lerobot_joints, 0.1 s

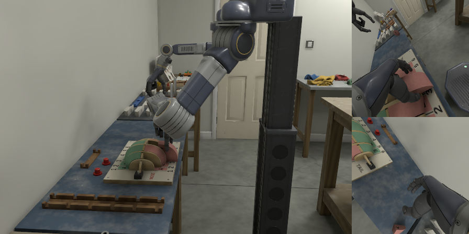R joints 90 77 -92 88 86 -67 -23, 412 -457 200, -24 -8 -97, 91 33 -26, 47, tips 15 16 124, 24 77 125, 6 77 125, -10 40 66, -21 40 59. L joints 35 46 -106 95 63 -49 -27, 317 -49 67, -5 0 -100, 0 100 0, 67, tips 15 -5 124, 24 -87 126, 6 -87 125, -10 -40 61, -22 -40 55. Torso joints 740. Base. Camera 171 1220 553, 8 -96 -27, -100 -9 -1
{"right_j1.pos": 89.7, "right_j2.pos": 77.4, "right_j3.pos": -91.8, "right_j4.pos": 88.2, "right_j5.pos": 86.1, "right_j6.pos": -67.3, "right_j7.pos": -22.9, "right_grip.pos": 49, "right_thumb_x.pos": 15.2, "right_thumb_y.pos": 15.7, "right_thumb_z.pos": 124.0, "right_index_x.pos": 23.5, "right_index_y.pos": 77.5, "right_index_z.pos": 125.3, "right_middle_x.pos": 6.2, "right_middle_y.pos": 77.5, "right_middle_z.pos": 125.2, "right_ring_x.pos": -9.8, "right_ring_y.pos": 40.4, "right_ring_z.pos": 65.8, "right_little_x.pos": -20.9, "right_little_y.pos": 39.5, "right_little_z.pos": 59.4, "left_j1.pos": 34.9, "left_j2.pos": 46.5, "left_j3.pos": -105.9, "left_j4.pos": 95.4, "left_j5.pos": 63.2, "left_j6.pos": -49.1, "left_j7.pos": -26.8, "left_grip.pos": 70, "left_thumb_x.pos": 14.9, "left_thumb_y.pos": -4.7, "left_thumb_z.pos": 124.3, "left_index_x.pos": 23.7, "left_index_y.pos": -86.9, "left_index_z.pos": 125.7, "left_middle_x.pos": 6.2, "left_middle_y.pos": -87.3, "left_middle_z.pos": 125.0, "left_ring_x.pos": -10.0, "left_ring_y.pos": -40.0, "left_ring_z.pos": 60.6, "left_little_x.pos": -22.0, "left_little_y.pos": -40.5, "left_little_z.pos": 54.6, "t1.pos": 739.9, "forward.pos": 0.0, "left.pos": 0.0, "turn_left.pos": 0.0}

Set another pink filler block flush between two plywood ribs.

{"right_j1.pos": 89.7, "right_j2.pos": 77.5, "right_j3.pos": -91.8, "right_j4.pos": 88.2, "right_j5.pos": 86.0, "right_j6.pos": -67.3, "right_j7.pos": -22.9, "right_grip.pos": 48, "right_thumb_x.pos": 15.1, "right_thumb_y.pos": 15.8, "right_thumb_z.pos": 123.9, "right_index_x.pos": 23.6, "right_index_y.pos": 78.0, "right_index_z.pos": 125.3, "right_middle_x.pos": 6.1, "right_middle_y.pos": 76.8, "right_middle_z.pos": 125.1, "right_ring_x.pos": -9.8, "right_ring_y.pos": 40.5, "right_ring_z.pos": 65.7, "right_little_x.pos": -20.6, "right_little_y.pos": 39.5, "right_little_z.pos": 59.4, "left_j1.pos": 39.4, "left_j2.pos": 44.7, "left_j3.pos": -111.8, "left_j4.pos": 104.6, "left_j5.pos": 46.5, "left_j6.pos": -48.7, "left_j7.pos": -17.8, "left_grip.pos": 70, "left_thumb_x.pos": 15.0, "left_thumb_y.pos": -4.9, "left_thumb_z.pos": 124.3, "left_index_x.pos": 23.6, "left_index_y.pos": -87.1, "left_index_z.pos": 125.6, "left_middle_x.pos": 6.2, "left_middle_y.pos": -87.2, "left_middle_z.pos": 125.0, "left_ring_x.pos": -10.0, "left_ring_y.pos": -40.2, "left_ring_z.pos": 62.0, "left_little_x.pos": -20.9, "left_little_y.pos": -39.2, "left_little_z.pos": 58.0, "t1.pos": 739.9, "forward.pos": 0.0, "left.pos": 0.2, "turn_left.pos": 0.0}
